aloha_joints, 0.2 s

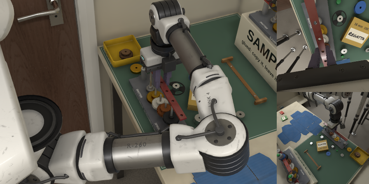R joints 34 103 -81 118 105 -92 -3, 611 188 121, 1 -1 -100, 100 -2 1, 17. Torso joints 577. Base. Camera 246 -487 908, 27 62 -74, 92 -39 1
[0.591, 1.796, -1.410, 2.067, 1.839, -1.610, -0.052, 0.16, 0.577, 0.000, 0.000, 0.000]

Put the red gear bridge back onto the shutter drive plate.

[0.585, 1.792, -1.417, 2.063, 1.831, -1.608, -0.053, 0.00, 0.577, 0.000, 0.000, 0.000]
